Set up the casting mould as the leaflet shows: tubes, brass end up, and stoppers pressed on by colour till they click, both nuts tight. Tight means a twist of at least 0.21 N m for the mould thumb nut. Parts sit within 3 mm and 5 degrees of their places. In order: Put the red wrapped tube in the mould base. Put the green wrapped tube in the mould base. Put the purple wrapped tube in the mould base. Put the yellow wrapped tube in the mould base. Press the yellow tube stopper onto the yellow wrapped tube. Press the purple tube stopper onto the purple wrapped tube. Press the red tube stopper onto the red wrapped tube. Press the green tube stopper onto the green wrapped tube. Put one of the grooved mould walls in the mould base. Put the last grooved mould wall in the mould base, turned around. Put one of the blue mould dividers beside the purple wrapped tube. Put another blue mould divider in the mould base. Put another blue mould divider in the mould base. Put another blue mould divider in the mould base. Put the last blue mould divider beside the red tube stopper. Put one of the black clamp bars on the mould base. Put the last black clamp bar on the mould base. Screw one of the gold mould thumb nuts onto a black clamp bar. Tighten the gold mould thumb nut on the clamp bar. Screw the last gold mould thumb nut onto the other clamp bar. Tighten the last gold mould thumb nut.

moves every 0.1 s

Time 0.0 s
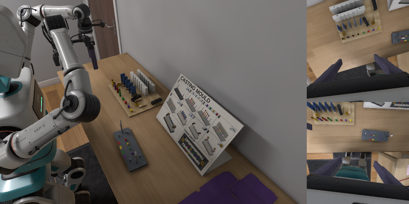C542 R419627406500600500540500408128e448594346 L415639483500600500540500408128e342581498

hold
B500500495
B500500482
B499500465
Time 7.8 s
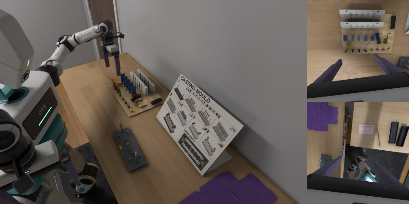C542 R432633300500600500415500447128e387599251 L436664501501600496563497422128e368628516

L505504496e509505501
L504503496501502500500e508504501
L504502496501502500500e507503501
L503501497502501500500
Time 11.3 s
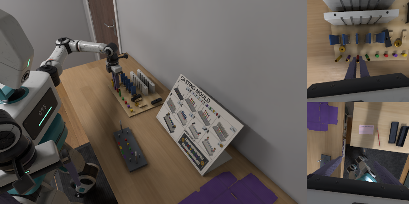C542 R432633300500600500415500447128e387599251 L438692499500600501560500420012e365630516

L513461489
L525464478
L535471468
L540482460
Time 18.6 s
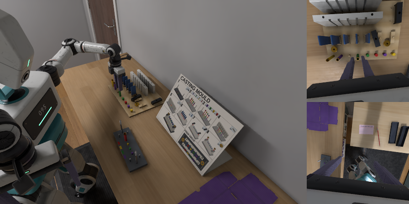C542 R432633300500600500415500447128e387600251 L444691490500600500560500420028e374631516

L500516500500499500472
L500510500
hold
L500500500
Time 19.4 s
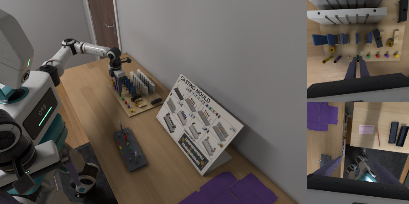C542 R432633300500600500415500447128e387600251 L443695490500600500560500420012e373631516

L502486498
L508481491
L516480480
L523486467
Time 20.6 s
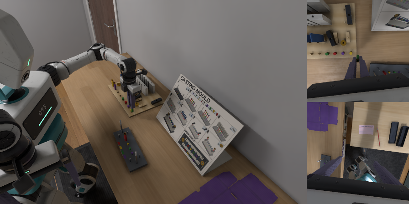C542 R432633300500600500415500447128e387599251 L469686441499600501561501420012e423630498

L510500442e534494465
L507500442
L504499441
L501499441
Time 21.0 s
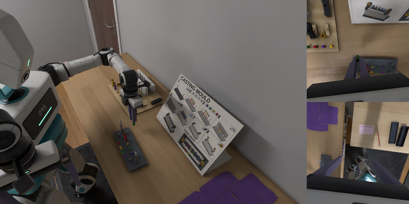C542 R432633300500600500415500447128e387599251 L473686415499600501561501420012e438628480

L498500442
L495501445
L493502450
L494506464
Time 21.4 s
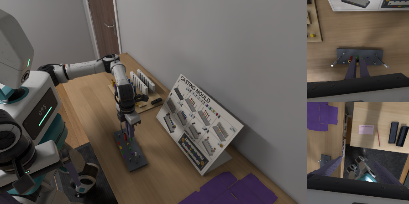C542 R432633300500600500415500447128e387599251 L471686390499600501561501420012e446628460

L496508480
L499506493
hold
hold
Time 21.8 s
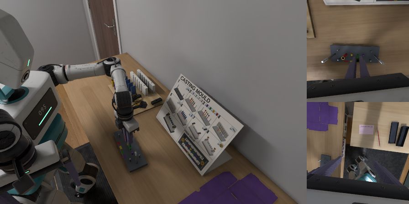C542 R432633300500600500415500447128e387599251 L470688385500600500561500420012e447629456

hold
L499504500
L499508500
L499509501
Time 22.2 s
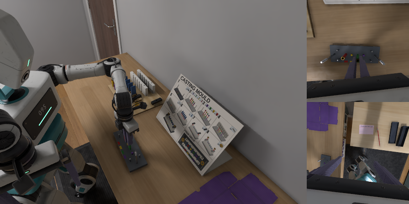C542 R432633300500600500415500447128e387599251 L470690385500600500560500420012e447630456

L500507501
L501507500
L501507500
L500507500
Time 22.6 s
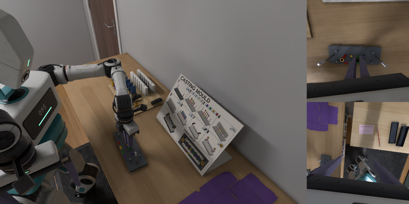C542 R432633300500600500415500447128e387599251 L470694385500600500560500420012e447631457

L500506500
hold
L500503500
hold
hold
L500501500
L500499500
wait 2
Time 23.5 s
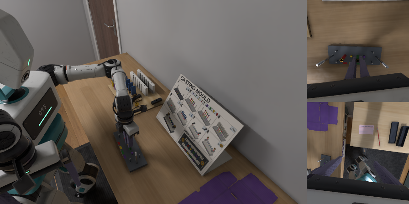C542 R432633300500600500415500447128e387600251 L470694385500600500560500420012e447632457

hold
hold
L500499500500500500514
L500499500500500500507
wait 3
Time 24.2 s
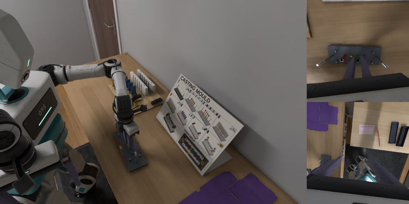C542 R432633300500600500415500447128e387599251 L470694385500600500560500420019e447632457

hold
L499495500
L499487500
L501483505
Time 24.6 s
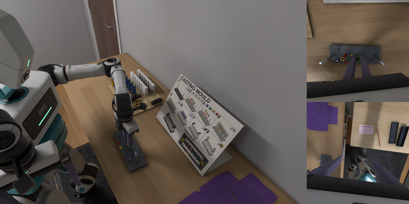C542 R432633300500600500415500447128e387599251 L470690385500600500560500420019e447630457

L503483514
L504487530500498500505
L505493547500496500500
L505498558500493500504
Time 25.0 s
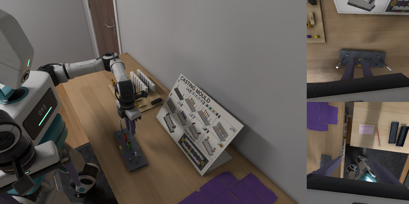C542 R432633300500600500415500447128e387600251 L472685401500600499564499423024e444628468

L502500562500489501500
L499500563500487501500e471500548
L497500563501486500500e467498546
L494500562501486500500
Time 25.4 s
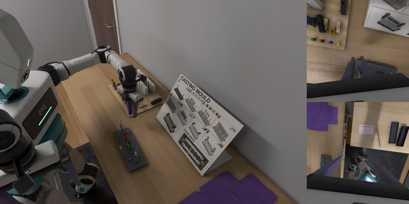C542 R432633300500600500415500447128e387599251 L471685429501600499578499437023e431629489

L490500562501485501506
L487500562501485501504
L485500561500485501500
L481499559500485500505
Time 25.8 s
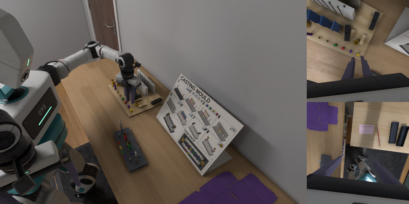C542 R432633300500600500415500447128e387599251 L465685457500600499590499457026e412630505

L478499559501485500500
L475500558501486501500
L472500556501486501500
L470500554501486500500
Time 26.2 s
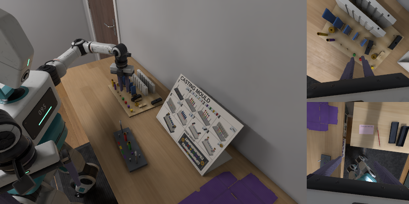C542 R432633300500600500415500447128e387599251 L453685482500600499598500478028e389631515

L467500553501487500500
L465500551500489501500e451503505
L465501548500492501500e454504501
L470504538501495500500e463503499
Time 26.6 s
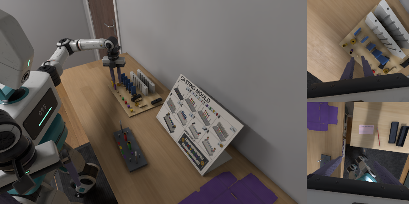C542 R432633300500600500415500447128e387600251 L437686504500600499600500493028e366632516

L480507524e476501499
L490508512e489501499
hold
hold
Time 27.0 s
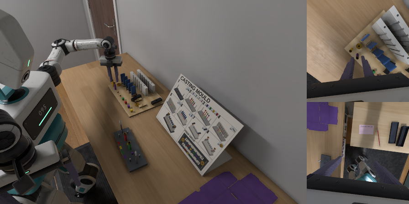C542 R432633300500600500415500447128e387600251 L433688508500600500600500494028e359632515

hold
L499507500
L498515500500499501500
L498518500
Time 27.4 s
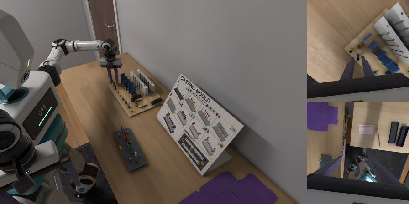C542 R432633300500600500415500447128e387600251 L433692508499600500600501495028e359632515

L500516500500500500472
L499510500
hold
hold
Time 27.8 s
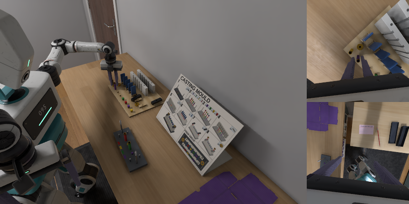C542 R432633300500600500415500447128e387600251 L432696508499600500600501494014e358632515

hold
hold
L500499500
L500493500
L501484499
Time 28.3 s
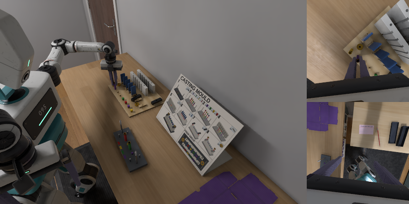C542 R432633300500600500415500447128e387600251 L433695508500600500600500495012e358632515

L502473493
L505465484
L510467470
L514473456500499500500
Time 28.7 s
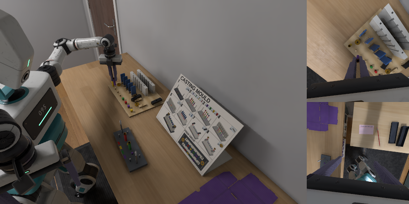C542 R432633300500600500415500447128e387600251 L435681501500600500600500495012e364631516

L516481448500498500500
L517488445500498501500
L517492444499498501500
L517492443499498500500e548495491
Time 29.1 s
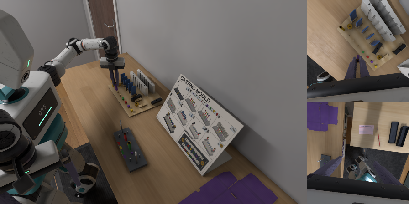C542 R432633300500600500415500447128e387600251 L443675477499600501600501498012e383630516

L517492444499497499500e549491487
L517493444499497500500
L518493444499498500500
L518493443499498500500
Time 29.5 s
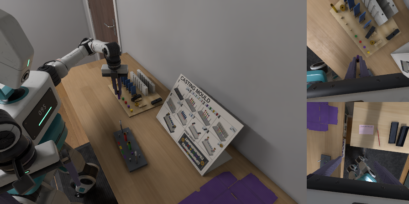C542 R432633300500600500415500447128e387599251 L451671452499600501600501501012e407627508

L518493444499497499500
L517493444499497499500e543486465
L517492444e538478461
L518492444499498499500e535479457
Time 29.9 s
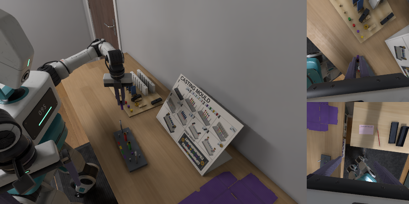C542 R432633300500600500415500447128e387599251 L458668427499600501600501505012e427620492

L518494443499497499500e532485455
L518496444
L518500444499498499500
L518507444499497499500
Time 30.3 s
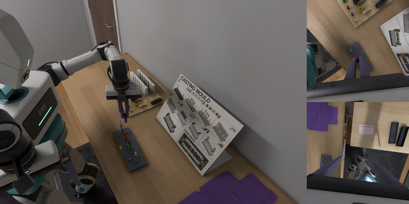C542 R432633300500600500415500447128e387599251 L466666402499600501600501509012e441615470

L517517448
L516527453499499499500
L512538465499499499500
L508544477
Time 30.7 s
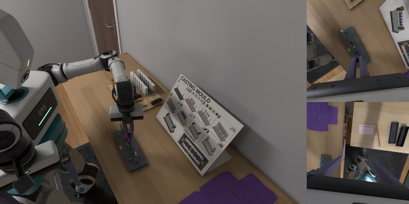C542 R432633300500600500415500447128e387599251 L472675383499600501599501511012e447619451

L505536489
R500500500 L503523497
L501511500
L500504501
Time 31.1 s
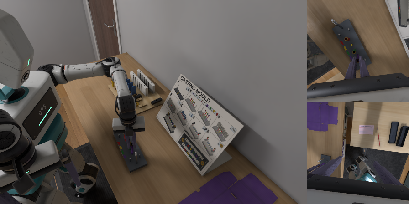C542 R432633300500600500415500447128e387599251 L474689379500600500599500512012e449625449

hold
hold
L499504500502500501500
L499509501503499501500
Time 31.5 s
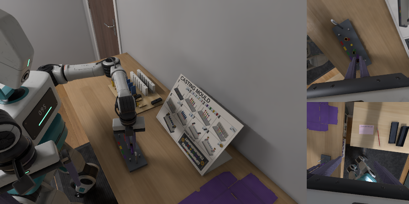C542 R432633300500600500415500447128e387599251 L474690379499600501599501512012e449625449

L499510500
L500509500
L500509500
L500509501
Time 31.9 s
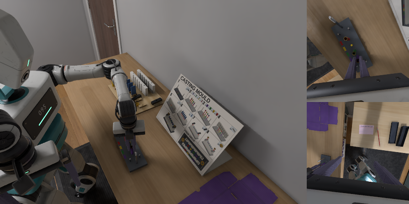C542 R432633300500600500415500447128e387599251 L474694379499600502599501512012e449627448

L500505501
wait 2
L500501500
L500499500
hold
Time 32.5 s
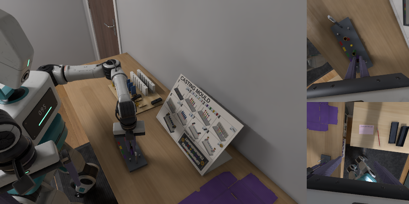C542 R432633300500600500415500447128e387600251 L474694379499600502599501512012e449628448

hold
hold
L500499500500500500514
L500499500500500500507
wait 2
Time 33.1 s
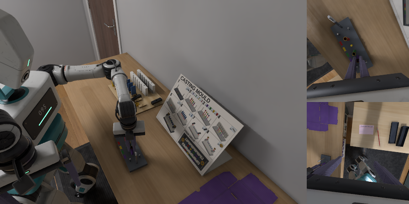C542 R432633300500600500415500447128e387599251 L474694379499600502599500512019e449628448

hold
hold
L500499500
L500492500
L500485501
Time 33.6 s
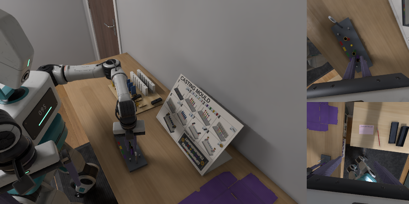C542 R432633300500600500415500447128e387599251 L474693379499600502599500512019e449627448

L500483507
L502484517500500500505
L504489534
L504495549500499501503
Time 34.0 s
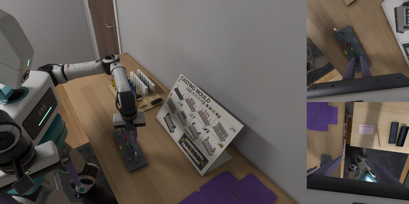C542 R432633300500600500415500447128e387599251 L474686387500600502599500512019e447624455

L502498557
L501499560500500500504e481498549
L498500560
L496499560
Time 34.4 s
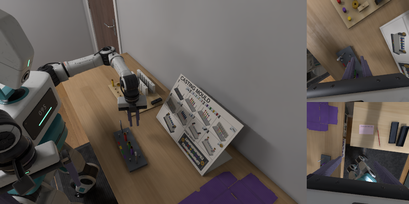C542 R432633300500600500415500447128e387600251 L475685413500600501599500513022e439624478

L494499560
L492500559501500501503
L489500558
L487499558500500500500
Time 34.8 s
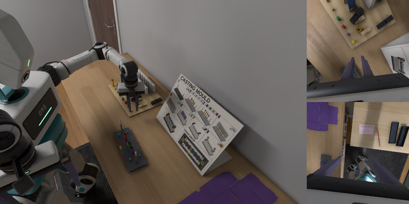C542 R432633300500600500415500447128e387600251 L471685439499600502599500513026e424626496

L484499558
L481500557
L479499556
L477499555500500501505
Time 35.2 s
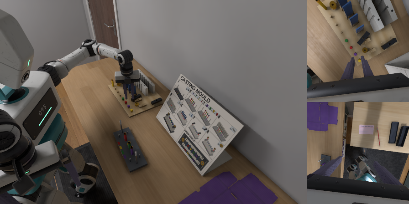C542 R432633300500600500415500447128e387600251 L462685465500600501599500513026e404629510

L474499554
L472499553
L470499551
L468500550500500500497
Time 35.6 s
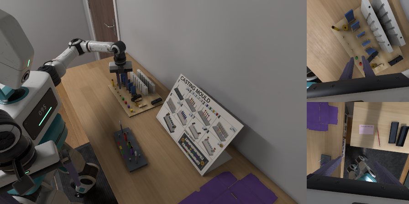C542 R432633300500600500415500447128e387600251 L450684488500600500599500513031e382631516

L466500549
Re501500500 L465500548e456508500
L465500545e460510497
L466502539e464509495
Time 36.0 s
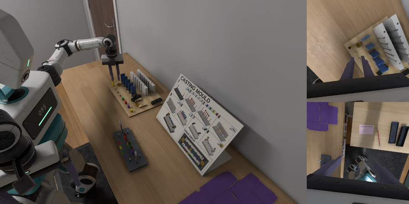C542 R432633300500600500415500447128e387600251 L434684509500600500599500513028e361634516

L475506527
L486509515
L495506507
L499502502
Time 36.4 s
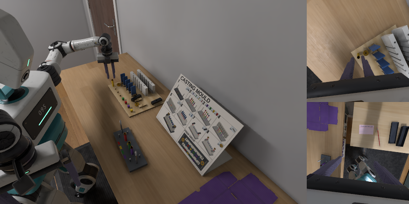C542 R432633300500600500415500447128e387600251 L427687517500600500599500513028e353636514

hold
hold
L501508500500501500500
L502516500
L502519500
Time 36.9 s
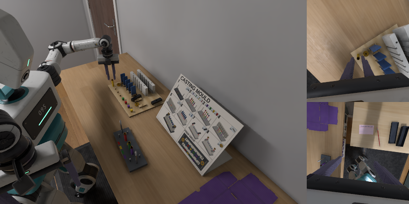C542 R432633300500600500415500447128e387600251 L427691517500600500599500512028e353636514

L501518500500500500472
L500511500
hold
hold
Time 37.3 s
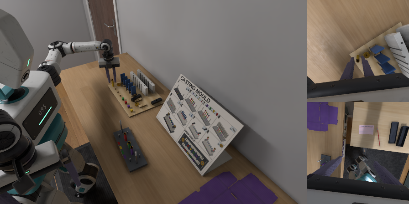C542 R432633300500600500415500447128e387600251 L427696517499600500599501512022e353635514

hold
hold
L500499500
L500492500
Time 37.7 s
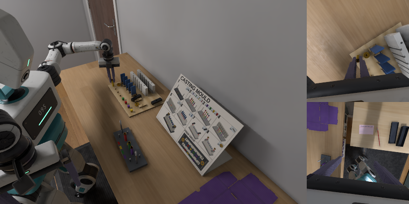C542 R432633300500600500415500447128e387600251 L427695517499600500599501512012e353635514

L501485497
L505482485
L509481470
L513482456e521500504
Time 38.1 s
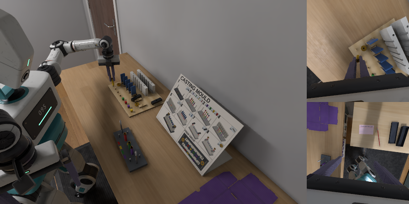C542 R432633300500600500415500447128e387600251 L430687508500600501599500512012e356635515

L516484446
L518484443
L518485442
L517485442
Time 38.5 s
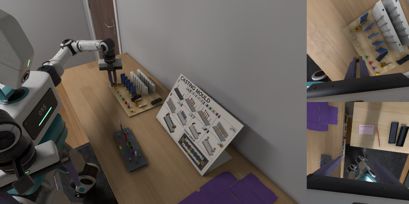C542 R432633300500600500415500447128e387600251 L438680483500600501599500512012e372632516

L517485442
L518485442
L518485442e554485486
L518484442e554480480
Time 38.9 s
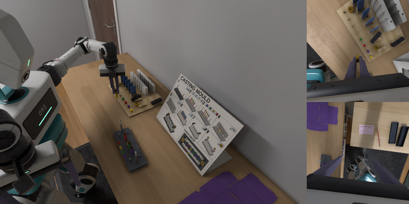C542 R432633300500600500415500447128e387600251 L446673457499600501599501512012e396627512

L518484443
L517485443
L517486442
L518487442
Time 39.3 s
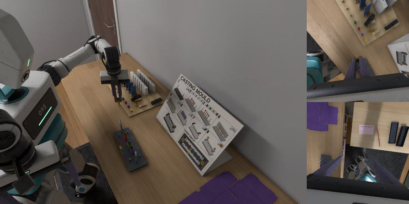C542 R432633300500600500415500447128e387600251 L454667432499600501599501512012e420619499

L518491442
L518497441e536487453
L518504442e531490452
L517516446
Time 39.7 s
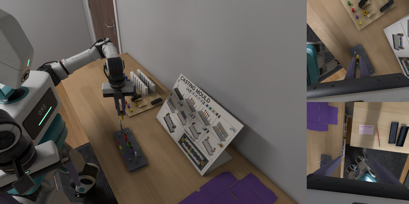C542 R432633300500600500415500447128e387600251 L462666406499600501599501512012e437613478

L516529452
L512542465
L508548479
L504539490
